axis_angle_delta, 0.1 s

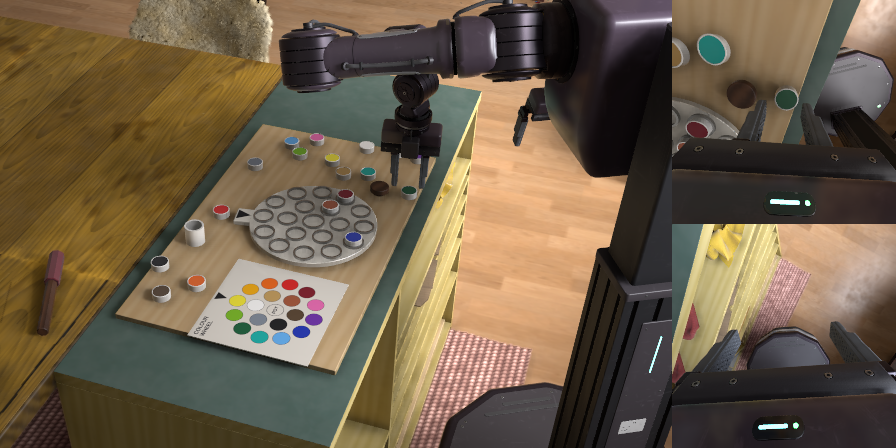R 376 -25 86, 27 1 -96, 1 -100 -1, 110. L 320 273 53, 0 0 -100, -33 -94 0, 42. Base. Camera -1139 719 1100, 78 -16 -61, -19 -98 2

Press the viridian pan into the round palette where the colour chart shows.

right position: 0.0 0.0 0.0
left position: 0.3 -0.5 -0.1; rotation: 0.11 -0.21 -0.97 0.5
base: 0.0 0.0 0.0
